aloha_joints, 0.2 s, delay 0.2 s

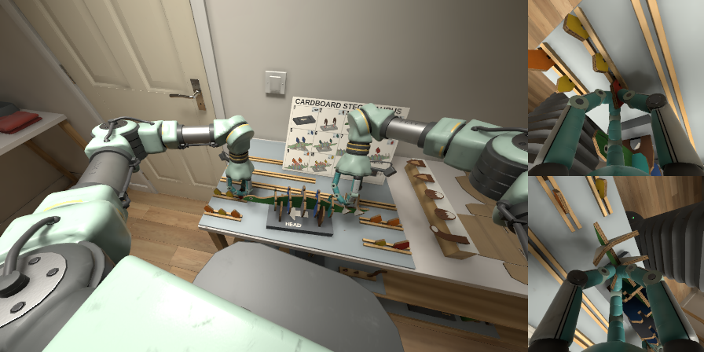R joints 95 13 -111 68 -101 120 55, 482 -102 119, -48 -11 -87, -64 73 26, 2, tips 0 -10 146, 7 4 145, -8 5 146. L joints 77 49 -87 109 -127 108 33, 434 241 60, -14 -2 -99, 98 14 -14, 1, tips 0 10 145, 5 -5 143, -5 -5 143. Torso joints 352. Base. Camera 101 29 585, 62 23 -75, 35 -94 0
[1.351, 0.849, -1.522, 1.897, -2.223, 1.892, 0.583, 0.01, 0.000, 0.010, 0.145, 0.005, -0.005, 0.143, -0.005, -0.005, 0.143, 1.660, 0.227, -1.931, 1.186, -1.756, 2.095, 0.963, 0.02, 0.000, -0.010, 0.146, 0.007, 0.004, 0.145, -0.008, 0.005, 0.146, 0.352, 0.000, 0.000, 0.000]

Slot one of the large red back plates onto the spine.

[1.389, 0.850, -1.516, 1.910, -2.204, 1.928, 0.577, 0.16, 0.000, -0.014, 0.129, -0.018, 0.013, 0.122, 0.018, 0.013, 0.122, 1.661, 0.228, -1.930, 1.188, -1.755, 2.094, 0.966, 0.00, 0.000, -0.011, 0.146, 0.006, 0.004, 0.145, -0.007, 0.005, 0.146, 0.352, 0.000, 0.000, 0.000]
